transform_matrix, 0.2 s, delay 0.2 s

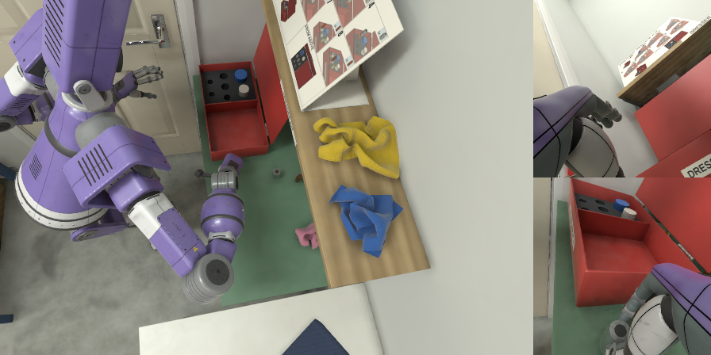R 334 -189 41, -11 18 -98, 85 53 0, 14, tips 15 25 124, 15 66 126, 7 43 74, -10 40 66. L 285 200 101, 90 -22 -37, -36 9 -93, 96, tips 15 12 123, 21 -106 124, 4 -106 125, -13 -107 122. Base. Camera 122 -566 1113, 28 24 -93, 82 -56 11
right matrix: -0.516 0.849 -0.114 0.334 0.830 0.528 0.177 -0.189 0.211 -0.003 -0.978 0.041; gripper: 0.014; thumb: 0.015 0.025 0.124; index: 0.015 0.066 0.126; middle: 0.007 0.043 0.074; ring: -0.010 0.040 0.066
left matrix: -0.239 -0.363 0.901 0.285 -0.971 0.092 -0.220 0.200 -0.003 -0.927 -0.375 0.101; gripper: 0.096; thumb: 0.015 0.012 0.123; index: 0.021 -0.106 0.124; middle: 0.004 -0.106 0.125; ring: -0.013 -0.107 0.122
base: 0.000 0.000 0.000

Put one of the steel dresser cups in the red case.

right matrix: -0.516 0.849 -0.115 0.334 0.831 0.528 0.177 -0.189 0.211 -0.004 -0.977 0.042; gripper: 0.000; thumb: 0.016 0.040 0.121; index: 0.017 0.050 0.122; middle: 0.007 0.043 0.071; ring: -0.010 0.040 0.063
left matrix: -0.239 -0.363 0.901 0.285 -0.971 0.093 -0.220 0.200 -0.004 -0.927 -0.375 0.102
